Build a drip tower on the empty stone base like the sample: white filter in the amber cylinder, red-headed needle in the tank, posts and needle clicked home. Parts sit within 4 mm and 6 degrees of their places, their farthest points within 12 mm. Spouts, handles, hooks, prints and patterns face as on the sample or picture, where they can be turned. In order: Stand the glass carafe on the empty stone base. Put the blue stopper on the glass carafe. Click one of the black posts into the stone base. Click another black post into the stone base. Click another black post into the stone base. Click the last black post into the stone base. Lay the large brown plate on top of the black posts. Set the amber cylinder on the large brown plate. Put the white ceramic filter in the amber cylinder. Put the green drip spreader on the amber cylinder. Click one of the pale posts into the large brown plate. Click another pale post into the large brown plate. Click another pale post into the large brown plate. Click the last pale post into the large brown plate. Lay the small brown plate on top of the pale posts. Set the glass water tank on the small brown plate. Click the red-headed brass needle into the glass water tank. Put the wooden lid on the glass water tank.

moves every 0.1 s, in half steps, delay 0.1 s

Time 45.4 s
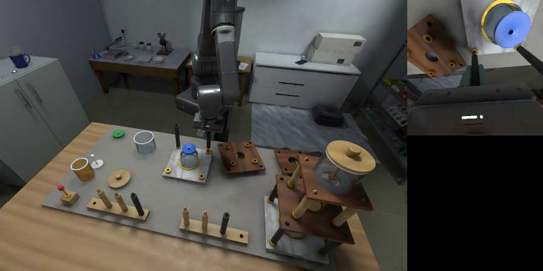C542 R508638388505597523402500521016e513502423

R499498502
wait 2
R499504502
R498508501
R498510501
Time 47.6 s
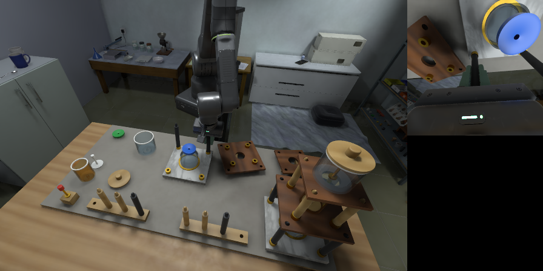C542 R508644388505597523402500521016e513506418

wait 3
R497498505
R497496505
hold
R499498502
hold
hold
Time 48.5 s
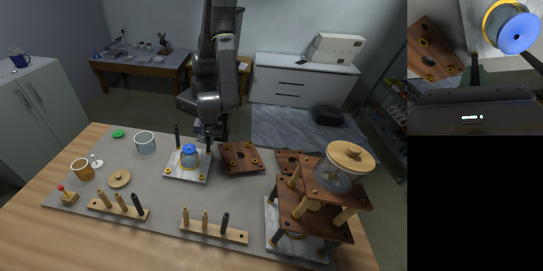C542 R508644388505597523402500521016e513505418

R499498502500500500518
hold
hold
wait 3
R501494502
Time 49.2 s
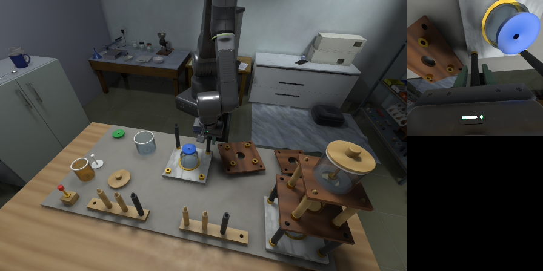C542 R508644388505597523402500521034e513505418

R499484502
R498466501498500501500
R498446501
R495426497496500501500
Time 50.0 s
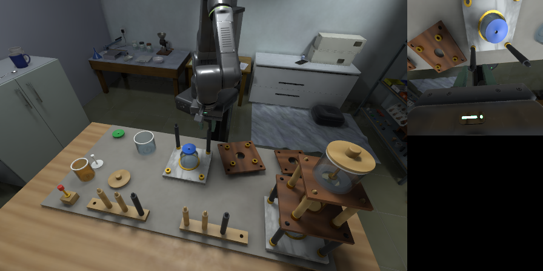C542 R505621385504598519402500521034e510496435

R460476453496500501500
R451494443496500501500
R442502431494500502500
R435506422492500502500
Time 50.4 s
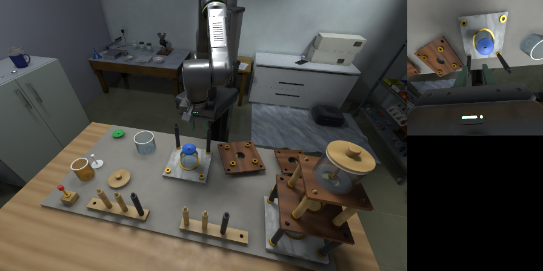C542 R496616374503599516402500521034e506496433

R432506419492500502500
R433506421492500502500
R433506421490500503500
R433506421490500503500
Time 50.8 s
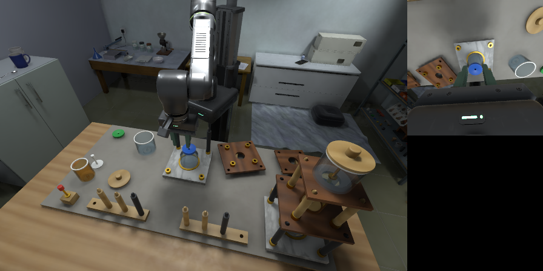C542 R480618354502599510402500521034e499504419

R433504421492500502500
R433504421492500502500
R433504421492500502500
R433504423492500502500
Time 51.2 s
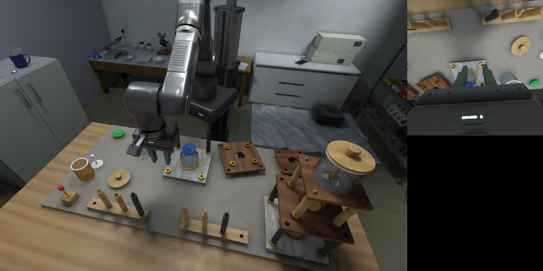C542 R465619336501600505402500521034e492513408

R435506422492500502500
R439510430494500502500
R449514442494500502500
R464518460
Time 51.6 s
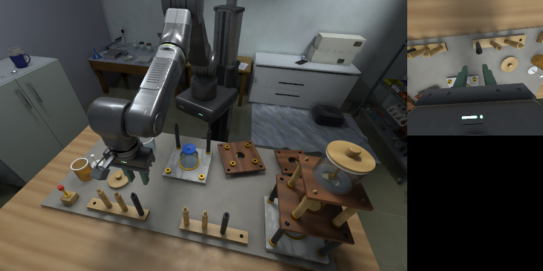C542 R452622321500600501402500521034e485525398

R482520478
R492516492
hold
hold
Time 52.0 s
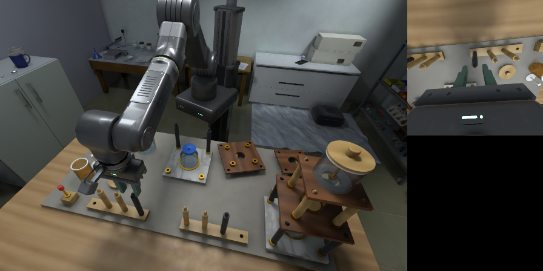C542 R449625317500600501402499521034e484529395

hold
hold
hold
R501498504
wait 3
R499504502
R501514502498498499500
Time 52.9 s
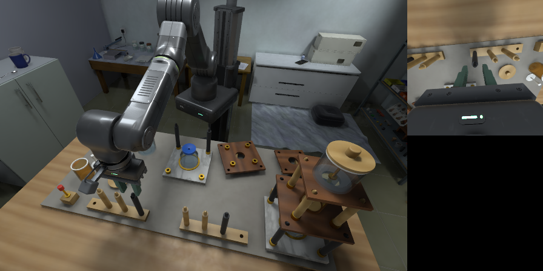C542 R450625318499600500402499521034e484529395

R501526502
R499536502500500500500
R499546502
R501552502
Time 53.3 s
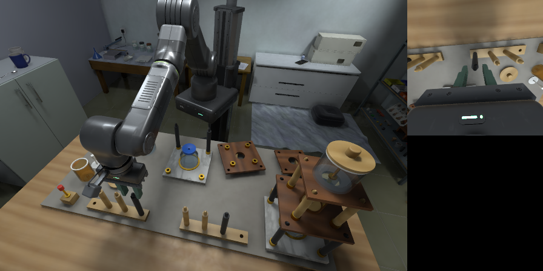C542 R450630318500600500402500520034e483530394

R501550502
R501548504
R501540504
R501532502
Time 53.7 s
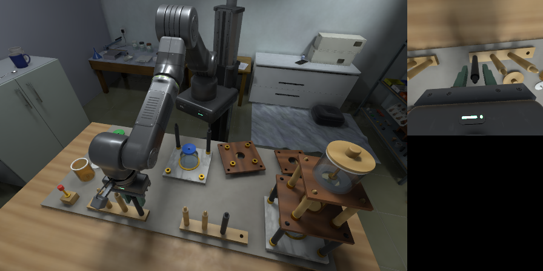C542 R450642318500600500402500521034e483535390

R499522502
R499514502
R499506502
hold
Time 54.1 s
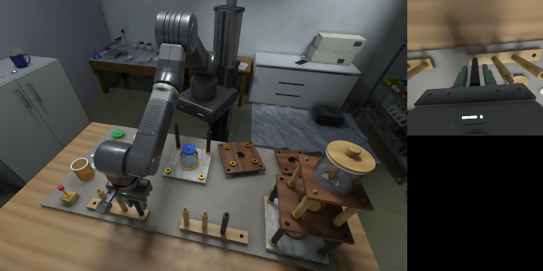C542 R450647318500600500402500521034e482538389

hold
hold
R501498502500500500466
hold
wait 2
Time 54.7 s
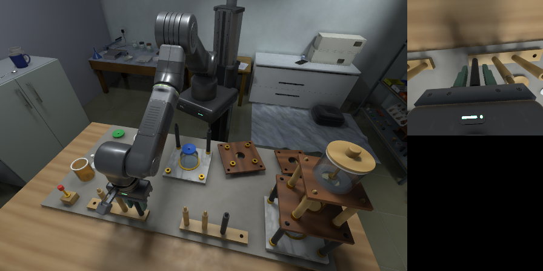C542 R450648318500600500402500521026e482539388

hold
hold
R499492502
R499480502
R503468510
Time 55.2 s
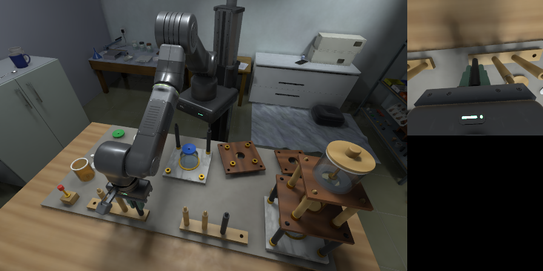C542 R450646318500600500402500521016e482538389

R508460521
R516462541
R525470568
R533478588
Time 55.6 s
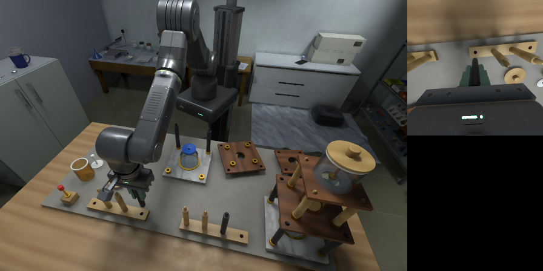C542 R453639326500600500402500521016e485528396

R538480600
R539482603
R541482603
R537488596
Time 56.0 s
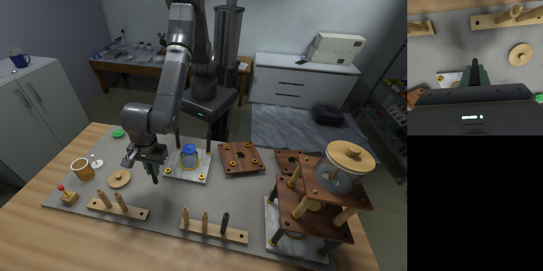C542 R461635347500600500402500520016e490513409

R531496583
R521506561
R514514536
R507516517
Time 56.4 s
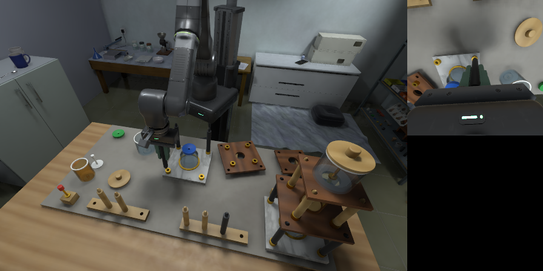C542 R466636360500600500402500521016e492508415

hold
hold
hold
hold
R501504502
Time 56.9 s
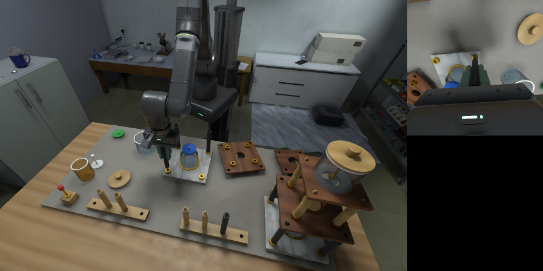C542 R466638361500600500402500521016e492508414

R501508502
R501510502
R501510502
R499510502
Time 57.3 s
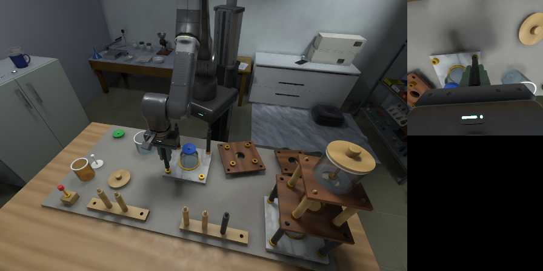C542 R467640361500600500402500521016e492509413

R499510502
R501510502
R501510502
R501510502
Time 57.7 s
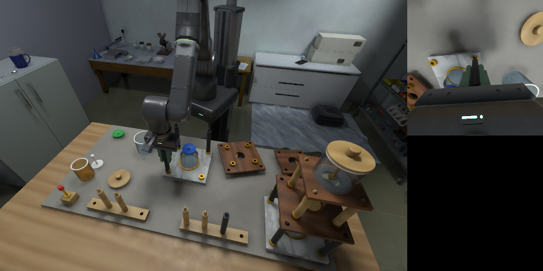C542 R467642361500600500402500521016e492510411

R499510502
R501510502
R501512502
R501516502
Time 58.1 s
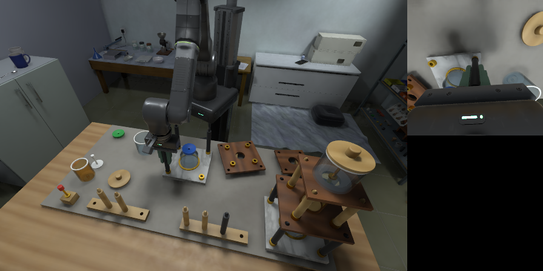C542 R467644361500600500402500520016e491511410

R501520502
R501526502
R501530502
R501536502
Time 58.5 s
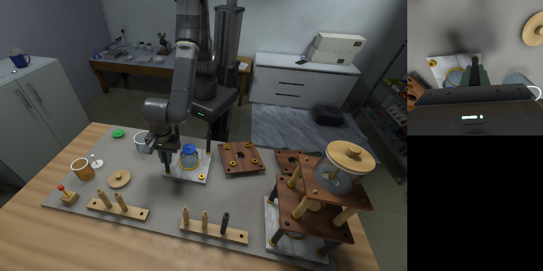C542 R467644361500600500402500520016e491511410

R499502498
R500502500
hold
hold
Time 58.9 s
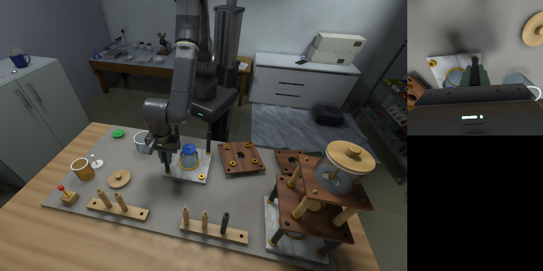C542 R466644361500600500402500520016e491511411

hold
hold
R501498504
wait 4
R501500504500500500518
hold
hold
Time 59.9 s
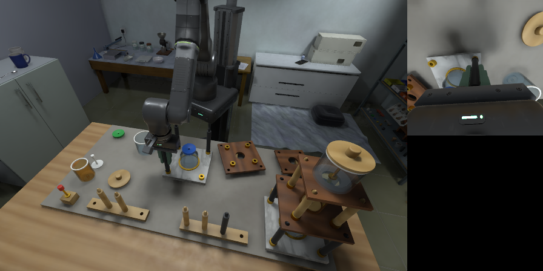C542 R467644361500600500402500520016e491511411

hold
hold
hold
R498490501
R498478501
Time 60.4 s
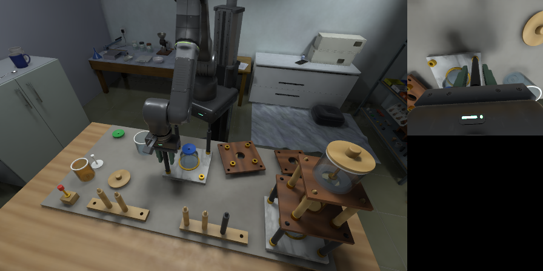C542 R467644361500600500402500520034e491511411

R501460502
R502438501
R507416494
R513404488
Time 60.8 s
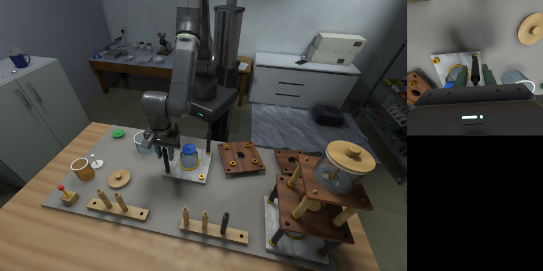C542 R467633360500600500402500520034e493505419

R521412480
R527432470
R538462458
R551486444
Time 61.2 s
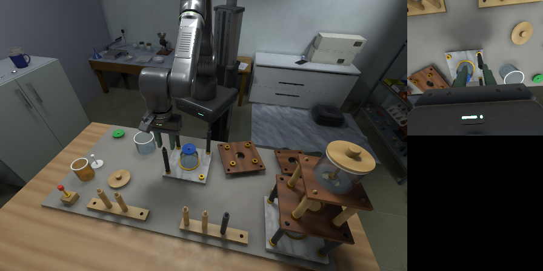C542 R472617355500600500402500520034e497502423

R564500431
R570506423
R573508420
R573508420
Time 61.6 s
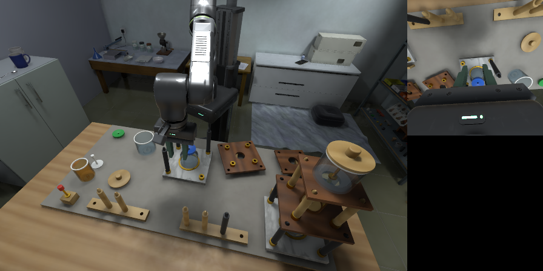C542 R486617339500600501402500520034e503508413

R575506419
R575506419
R573506420
R573506420498500499500
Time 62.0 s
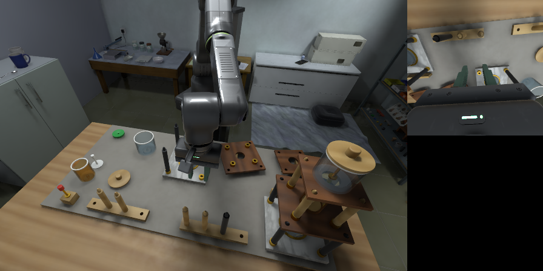C542 R502619321500600501402499520034e511519402

R569510425
R559516436
R542520455
R522522475
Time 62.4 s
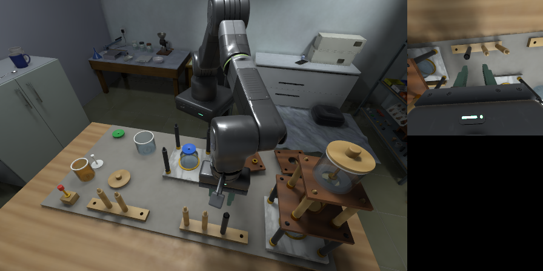C542 R515621307500600500402500520034e517529394

R510516491
R504508499
hold
hold
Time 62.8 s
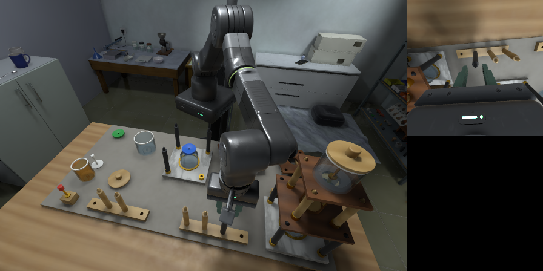C542 R518625303500600500402500520034e519534391

R499504502
R497514503
R497526503
R499536502
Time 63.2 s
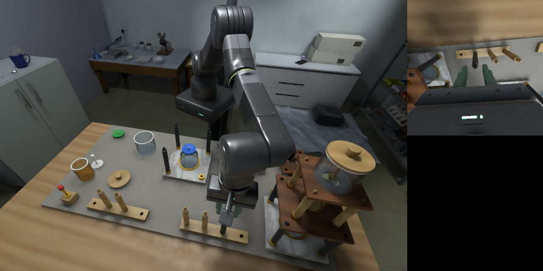C542 R517628303500600500402500520034e519535390

R501546504
R501550504
R499550502
R499546502
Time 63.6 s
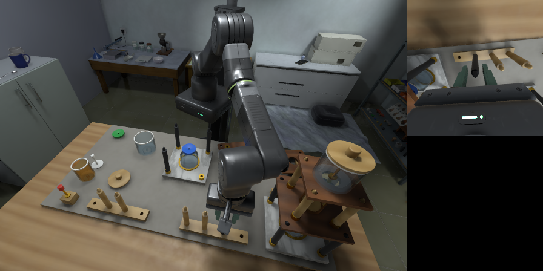C542 R518637303500600500402500520034e519538388

R499538502
R501530502
R501524502
R501514502
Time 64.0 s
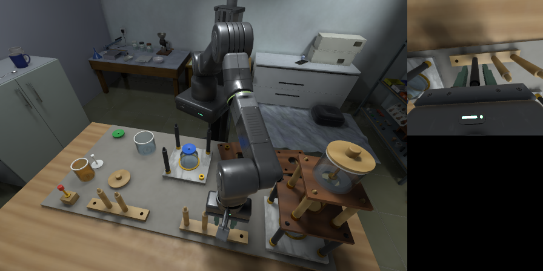C542 R518647303500600500402500520034e519543385

R499506502
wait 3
R501498502500500500466
hold
hold
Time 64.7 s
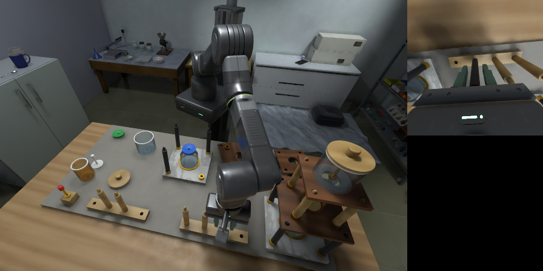C542 R518648303500600500402500520034e520544385

hold
hold
hold
R499490504
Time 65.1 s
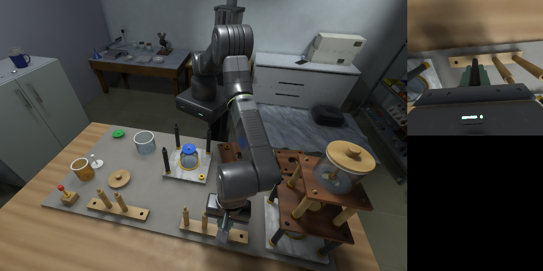C542 R518648303500600500402500520017e520544385

R499480504
R498470507
R494462516
R489462536
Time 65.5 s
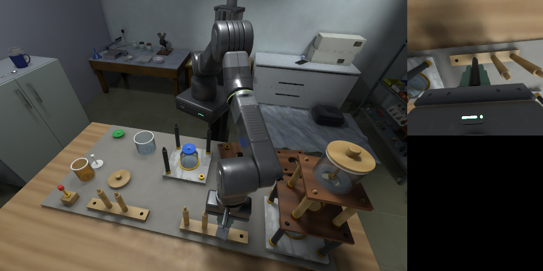C542 R517642304500600500402500520017e519540387

R481472559
R472480580
R468482594
R466484601
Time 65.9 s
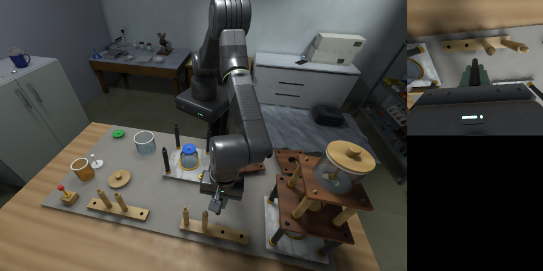C542 R512638320500600499402500520017e516526396

R466484601
R466484601
R467486600
R471490591
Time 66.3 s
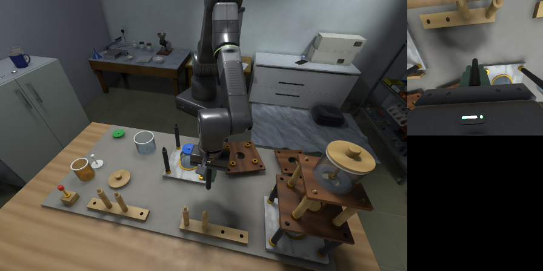C542 R505635341500600499402500520017e512513409

R473498576
R480508555
R490516532
R496514516
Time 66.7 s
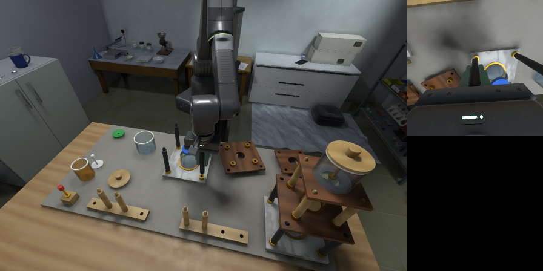C542 R501636353500600500402500521017e510508414

hold
R499500502
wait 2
R501500502
R501506502
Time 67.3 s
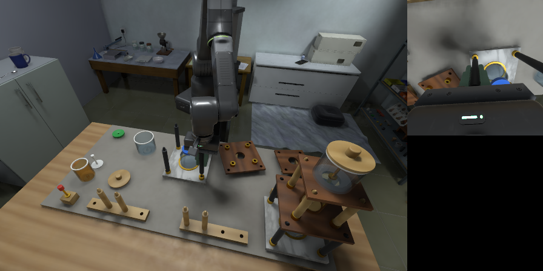C542 R500638354500600500402500520017e510509413

R501510502
R499510502
R499508502
R499510502
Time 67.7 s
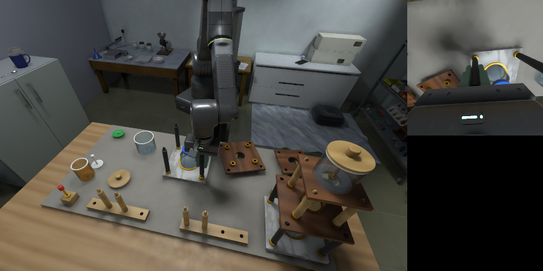C542 R500640353500600500402500520017e510510412

R499510502
R499510502
R499510502
R501510502
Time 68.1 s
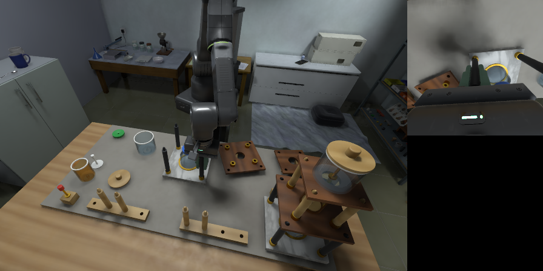C542 R500642353500600500402500520017e510511410

R501510502
R501508502
R499514502
R499518502
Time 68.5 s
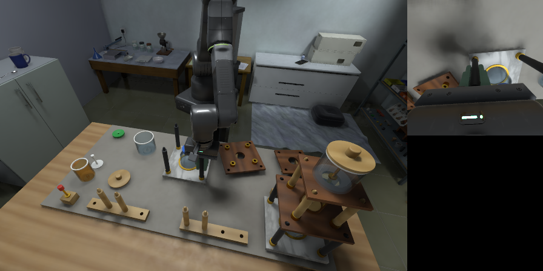C542 R500644353500600500402500520017e511512409

R499522502
R501526502
R501532502
R499536502
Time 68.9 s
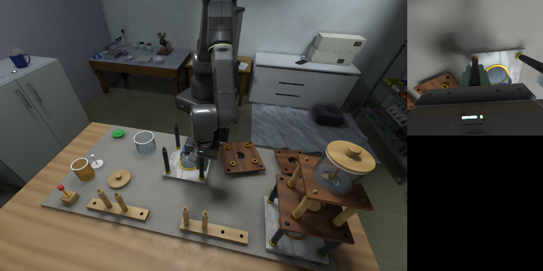C542 R500644353500600500402500520017e511512409

R499502498
R500502500
hold
hold
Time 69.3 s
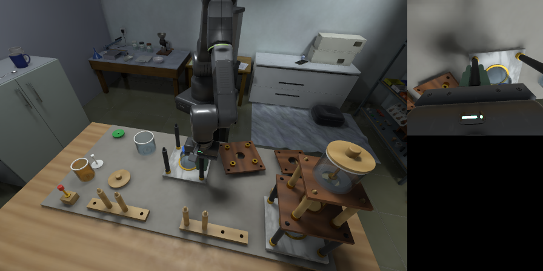C542 R500644353500600500402500521017e511512409

hold
hold
R499498504
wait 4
R501500504500500500540
R501500504500500500540
R499500504500500500540
R499500504500500500540
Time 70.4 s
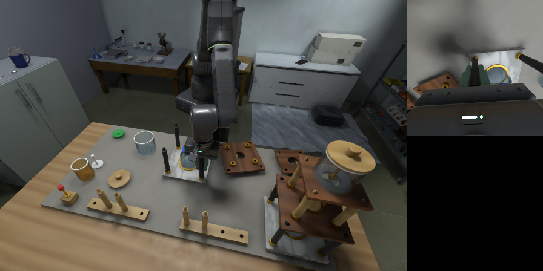C542 R500644353500600500402500521017e511512409

R499500504500500500540
R501498502500500500540
R500498500500500500529
hold
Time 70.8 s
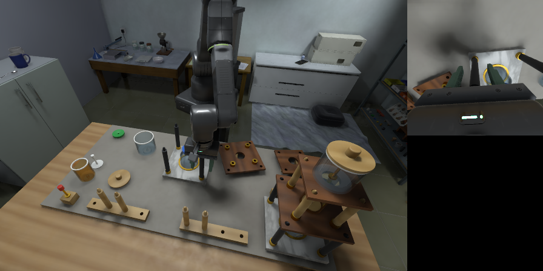C542 R500644353500600500402500521061e511512409

hold
hold
R499492504
R501482504498504501500
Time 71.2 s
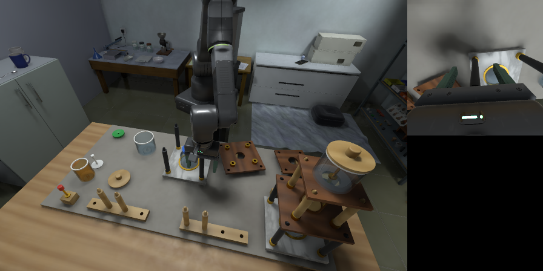C542 R500644353500600500402500521085e511512409

R505468505498510501500
R514456506500520500500
R526456512500528500500
R542468515500532500500
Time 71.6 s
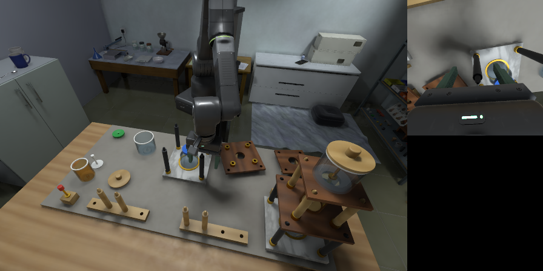C542 R504636354500600499406500534085e512507415

R549484520500534500500
R551496519499536498500
R549504520499536498500
R547508518500536500500
